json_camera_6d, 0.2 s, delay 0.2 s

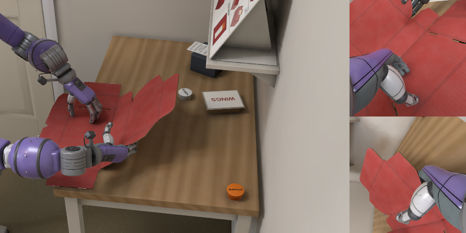R -164 48 1553, 10 -59 80, 84 49 26, 70, tips 15 6 124, 21 94 125, 4 88 125, -12 88 122. L -316 -1 1725, -8 77 64, -93 -28 22, 60, tips 15 -9 124, 21 -84 125, 4 -84 125, -12 -85 122. Base. Camera 1892, 4 -78 -63
{"right": {"position": [-0.164, 0.048, 1.553], "rotation": [0.541, -0.645, -0.540, 0.835, 0.487, 0.256], "gripper": 0.070, "thumb": [0.015, 0.006, 0.124], "index": [0.021, 0.094, 0.125], "middle": [0.004, 0.088, 0.125], "ring": [-0.012, 0.088, 0.122]}, "left": {"position": [-0.316, -0.001, 1.725], "rotation": [-0.350, 0.576, -0.739, -0.933, -0.284, 0.220], "gripper": 0.060, "thumb": [0.015, -0.009, 0.124], "index": [0.021, -0.084, 0.125], "middle": [0.004, -0.084, 0.125], "ring": [-0.012, -0.085, 0.122]}, "base": [0.000, 0.000, 0.000]}

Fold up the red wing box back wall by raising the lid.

{"right": {"position": [-0.190, 0.034, 1.540], "rotation": [0.329, -0.833, -0.446, 0.944, 0.301, 0.135], "gripper": 0.042, "thumb": [0.016, 0.030, 0.122], "index": [0.021, 0.080, 0.126], "middle": [0.004, 0.081, 0.125], "ring": [-0.012, 0.085, 0.122]}, "left": {"position": [-0.318, 0.005, 1.731], "rotation": [-0.351, 0.578, -0.737, -0.931, -0.301, 0.207], "gripper": 0.063, "thumb": [0.015, -0.010, 0.124], "index": [0.022, -0.086, 0.125], "middle": [0.003, -0.087, 0.126], "ring": [-0.012, -0.085, 0.122]}, "base": [0.000, 0.000, 0.000]}
